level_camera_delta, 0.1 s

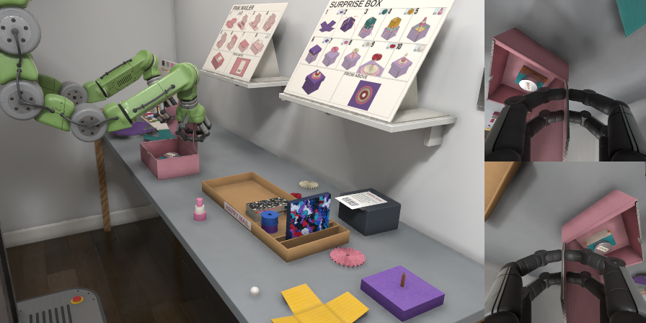R -158 394 1377, 5 89 45, -99 -2 16, 0, tips 19 -9 130, 18 6 130, -18 7 130, -18 -8 130. L -275 394 1612, 39 89 -23, 46 3 89, 0, tips 18 8 130, 18 -6 130, -18 -7 131, -18 7 130. Base. Camera 533, 0 33 95, 100 -1 0

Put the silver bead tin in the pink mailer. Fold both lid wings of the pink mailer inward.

R493500502499526500500t500514489i500478482m500476481r500524483 L497500493501474500500t500485489i500521483m500524481r500476483 B500500500
